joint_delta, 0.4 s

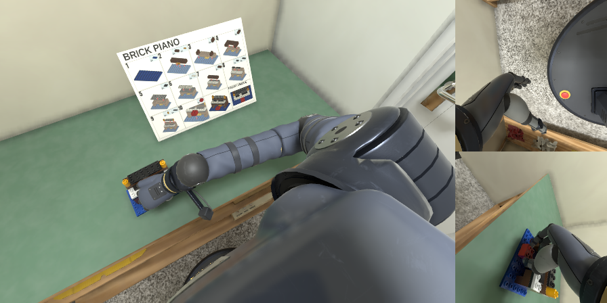R joints 25 41 -65 125 21 -55 -13, 398 -50 840, 44 -8 -89, 18 98 0, 14, tips 15 27 124, 15 67 125, 7 45 63, -10 42 56, -22 41 51. L joints -25 5 2 59 -1 -50 29, 32 271 460, -72 -21 -66, -53 -44 72, 96, tips 15 12 123, 21 -106 124, 4 -106 125, -13 -107 122, -28 -104 102. Torso joints 739. Base. Head -43 58. Camera 100 -48 1436, 39 -36 -85, -69 -73 0

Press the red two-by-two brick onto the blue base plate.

R499500500497499503500486t505537484i507464483m500499501r500500500l500500500 B500500500
